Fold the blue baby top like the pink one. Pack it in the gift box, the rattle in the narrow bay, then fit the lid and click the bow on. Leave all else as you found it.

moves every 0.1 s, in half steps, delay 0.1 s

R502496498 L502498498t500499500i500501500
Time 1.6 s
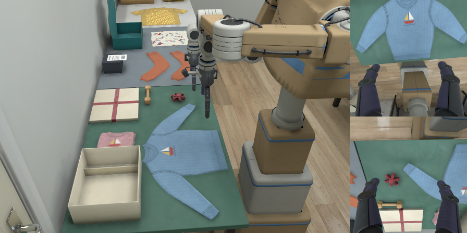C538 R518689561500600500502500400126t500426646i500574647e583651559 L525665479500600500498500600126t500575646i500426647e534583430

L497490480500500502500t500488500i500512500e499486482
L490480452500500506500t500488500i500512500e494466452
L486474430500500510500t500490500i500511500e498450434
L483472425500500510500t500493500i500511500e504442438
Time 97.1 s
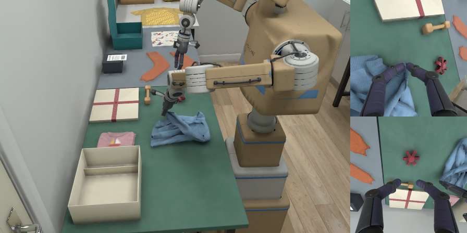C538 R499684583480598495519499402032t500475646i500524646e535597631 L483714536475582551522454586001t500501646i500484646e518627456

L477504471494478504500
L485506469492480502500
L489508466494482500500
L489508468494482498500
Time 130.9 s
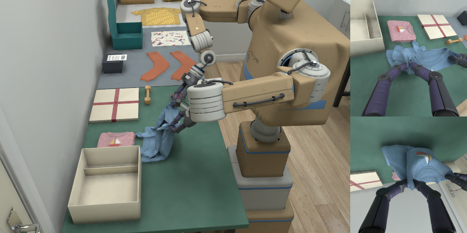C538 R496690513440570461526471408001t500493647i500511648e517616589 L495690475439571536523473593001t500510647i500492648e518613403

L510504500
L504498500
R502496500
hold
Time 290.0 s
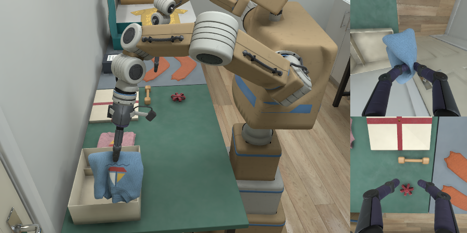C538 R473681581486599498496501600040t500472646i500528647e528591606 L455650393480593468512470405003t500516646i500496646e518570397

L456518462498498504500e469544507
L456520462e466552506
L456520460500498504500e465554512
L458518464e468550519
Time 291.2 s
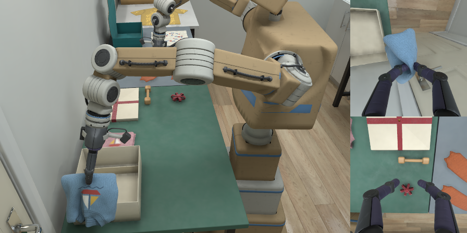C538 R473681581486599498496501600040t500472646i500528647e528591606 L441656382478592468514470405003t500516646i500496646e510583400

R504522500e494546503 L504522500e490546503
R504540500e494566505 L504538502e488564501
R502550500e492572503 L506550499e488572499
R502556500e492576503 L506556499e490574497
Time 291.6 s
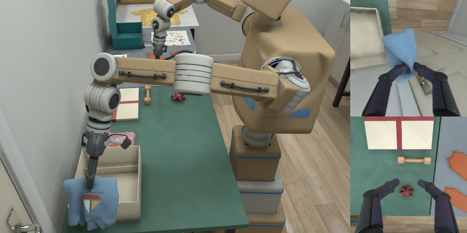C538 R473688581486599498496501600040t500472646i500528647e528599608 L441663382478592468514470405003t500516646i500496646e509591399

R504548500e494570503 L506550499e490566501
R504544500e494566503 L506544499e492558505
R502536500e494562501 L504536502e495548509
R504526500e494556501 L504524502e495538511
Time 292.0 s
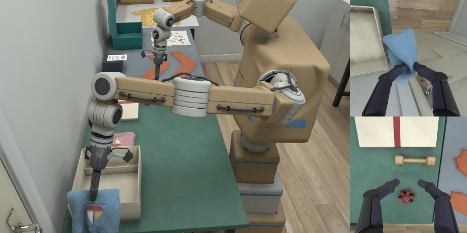C538 R473699581486599498496501600040t500472646i500528647e527614609 L441674382478592468514470405003t500516646i500496646e508604397

Re494536497
hold
hold
hold
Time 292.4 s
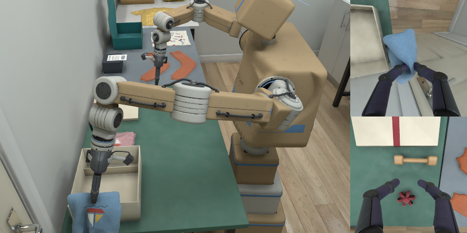C538 R473701581486599498496501600040t500472646i500528647e527621610 L441676382478592468514470405003t500516646i500496646e508608397

R502500500
hold
hold
hold
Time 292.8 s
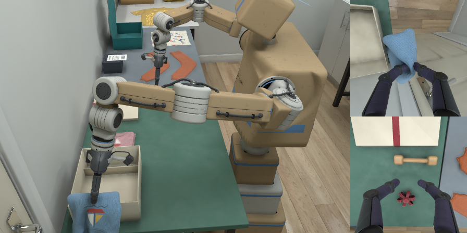C538 R473701581486599498496501600040t500472646i500528647e527621610 L441676382478592468514470405003t500516646i500496646e508608397

hold
hold
hold
hold
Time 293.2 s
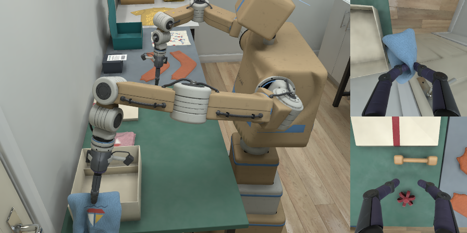C538 R473701581486599498496501600040t500472646i500528647e527621610 L441676382478592468514470405003t500516646i500496646e508608397

hold
hold
hold
hold
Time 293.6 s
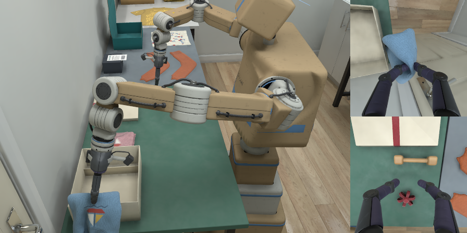C538 R473701581486599498496501600040t500472646i500528647e527621610 L441676382478592468514470405003t500516646i500496646e508608397

hold
hold
hold
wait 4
L505514506
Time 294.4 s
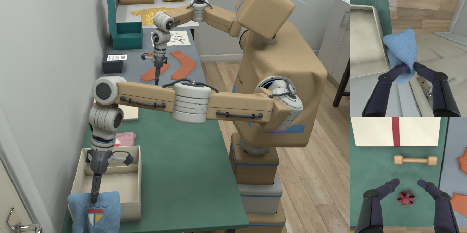C538 R473701581486599498496501600040t500472646i500528647e527621610 L441676382478592468514470405003t500516646i500496646e508608397

L503528510e493510509
L503534512e495508509
L503530514e493508511
L504524520502500500500
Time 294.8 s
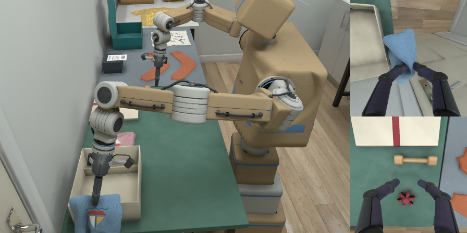C538 R473701581486599498496501600040t500472646i500528647e527621610 L440681384478592468514470406003t500516646i500496646e507609397

L503520530
L502516534502500502500
L502514536504500502500
L502512534
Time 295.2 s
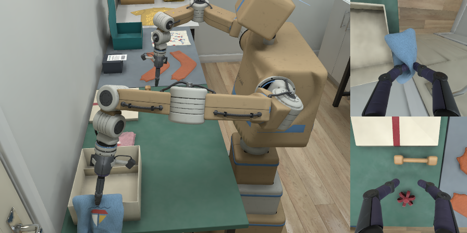C538 R473701581486599498496501600040t500472646i500528647e527621610 L440686389478592469514471405003t500516646i500496646e506611399

L501510530504502500500
L501508530
L503508530504500500500
L503510530504500502500
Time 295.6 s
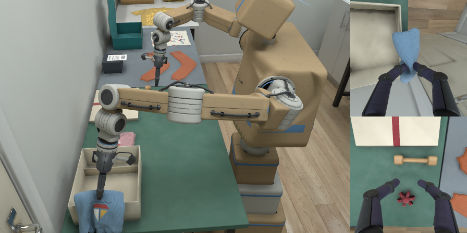C538 R473701581486599498496501600040t500472646i500528647e527621610 L440690397478593471513473404003t500516646i500496646e505613402

L501510530
L501512532504502500500
L502514534
L502514534504500502500
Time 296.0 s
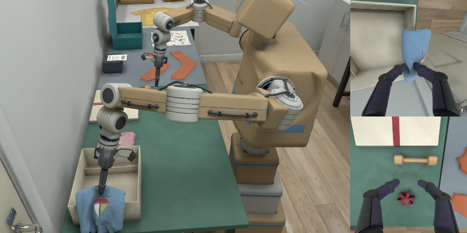C538 R473701581486599498496501600040t500472646i500528647e527621610 L439692403478594473512476404003t500516646i500496646e504614404

L502514534504500502500
L502514534
L503514532504500500500
L504508520
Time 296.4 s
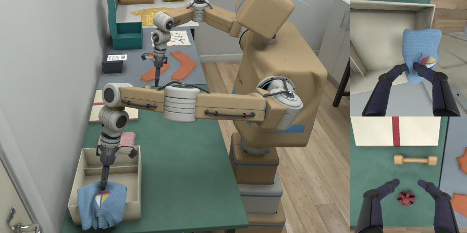C538 R473701581486599498496501600040t500472646i500528647e527621610 L439696411478594475512478403003t500516646i500496646e502617408

hold
hold
L504498498
hold
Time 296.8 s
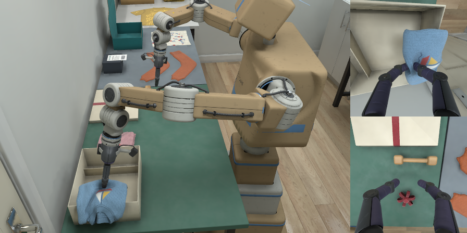C538 R473701581486599498496501600040t500472646i500528647e527621610 L439697413478595477512479403003t500516646i500496646e502618410

hold
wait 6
L503506508
L502516518
L503522524502502502500
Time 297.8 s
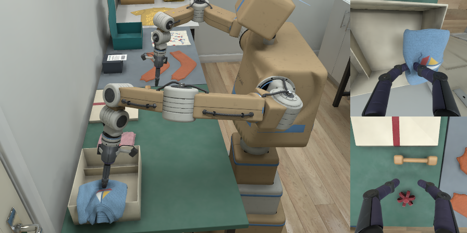C538 R473701581486599498496501600040t500472646i500528647e527621610 L438698415478595477512479403003t500516646i500496646e502618410

L500522522
L502520520
L502520522502500500500
L502520522
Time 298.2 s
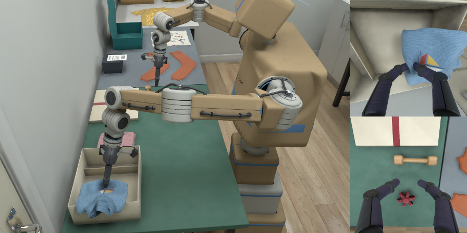C538 R473701581486599498496501600040t500472646i500528647e527621610 L438704420477595478511480403003t500516646i500496646e501622413

L502522522504500502500
L502520522
L502518520504500502500
L500520520504502500500
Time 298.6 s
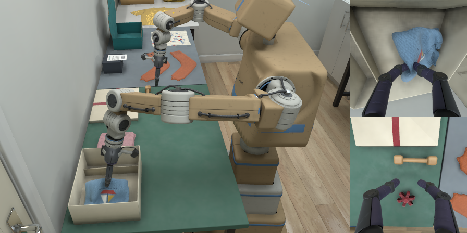C538 R473701581486599498496501600040t500472646i500528647e527621610 L438709425477595480511482402003t500516646i500496646e500625417

L500518522
L502516522502500502500
L504514522504500502500
L504514520
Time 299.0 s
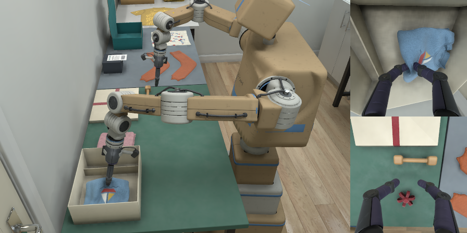C538 R473701581486599498496501600040t500472646i500528647e527621610 L437713430477595482510484402003t500516646i500496646e500629421

L502514520504502502500t500479490
L502512522
L504512520504500500500
L504512522504500500500
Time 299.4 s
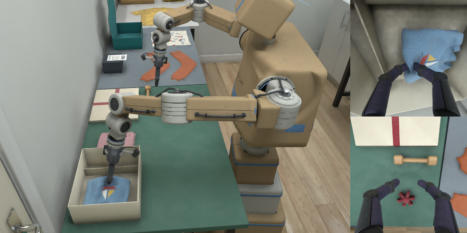C538 R473701581486599498496501600040t500472646i500528647e527621610 L436716435476596484510486401003t500516646i500496646e500631424

L502510522
L503510524502500502500
L504510520502500502500
L505506510
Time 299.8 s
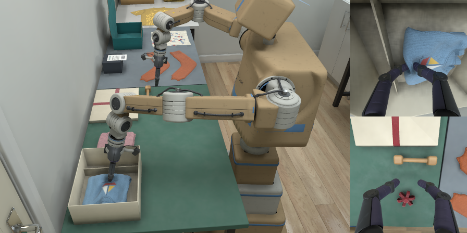C538 R473701581486599498496501600040t500472646i500528647e527621610 L436719440476596486510488401003t500516646i500496646e500634430

hold
L506498499
hold
hold
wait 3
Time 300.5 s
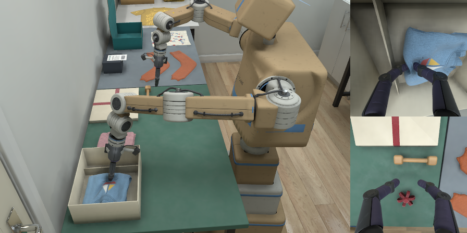C538 R473701581486599498496501600040t500472646i500528647e527621610 L436720441476596486509488401003t500516646i500496646e501635431

hold
L505498493502502500500
L507496489504502500500t500483492i500524485
L507494487506500499500t500494497i500505495
L507490487506500501500t500505500i500486500
L505488491t500508501i500482500
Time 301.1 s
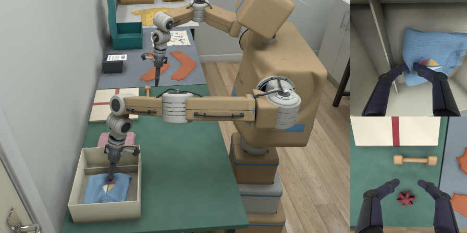C538 R473701581486599498496501600040t500472646i500528647e527621610 L436720440476596489509491401004t500516645i500494646e500634428

L506484495504502500500t500509501i500482500
L506472501506502499500t500505501i500490501
L506460501t500501500
L506450485506500501500i500500501e501462472
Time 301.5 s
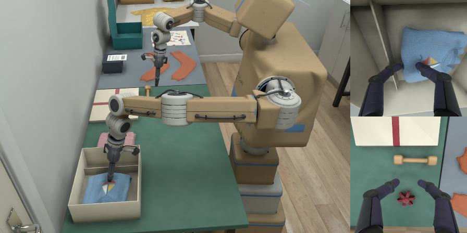C538 R473701581486599498496501600040t500472646i500528647e527621610 L436716440476597492507494400031t500524646i500476646e500631423

L507442469508502501500e505458453
L508440459508502499500i500502500
L508446461506502499500
L507462475504500500500
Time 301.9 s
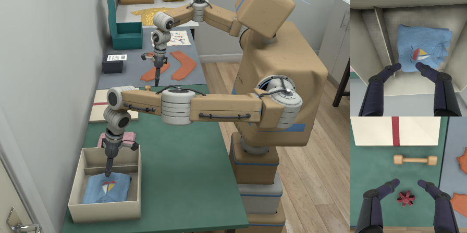C538 R473701581486599498496501600040t500472646i500528647e527621610 L437705435475597497507499400031t500524646i500476647e501623413

hold
L504496498
hold
L508502495500500498500t500503500i500497499
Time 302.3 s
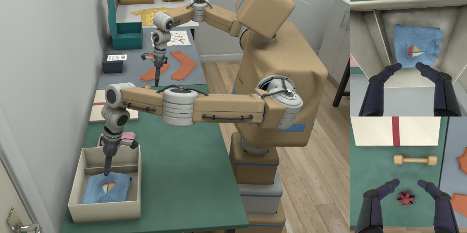C538 R473701581486599498496501600040t500472646i500528647e527621610 L437701432475597499507500400030t500524646i500477647e502620409

L525518471501500490500
L545536445500500480500
L555546432501500474500i500499500
L552546436501500476500
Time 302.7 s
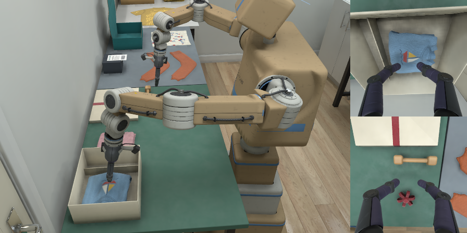C538 R473701581486599498496501600040t500472646i500528647e527621610 L441705426482598499507500400035t500526646i500474646e502622406

L536540460500500484500
L517536486
L506532499
L504532500
